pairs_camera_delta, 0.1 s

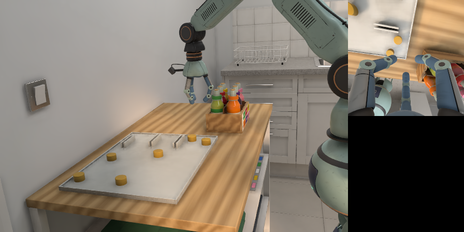R 89 -67 1319, 9 95 29, 64 -28 72, 46, tips 0 -31 146, 27 15 146, -27 15 146. Base. Camera 478, -8 -96 -28

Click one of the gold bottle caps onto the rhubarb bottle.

position x=-19 y=+48 z=-6 rotation rx=-0.4 ry=-1.1 rz=+0.2 grip=+1 thumb thumb_x=+0 thumb_y=+0 thumb_z=+0 index index_x=+0 index_y=+0 index_z=+0 middle middle_x=+0 middle_y=-1 middle_z=+0 | base forward=+0 left=+0 turn_left=+0.0
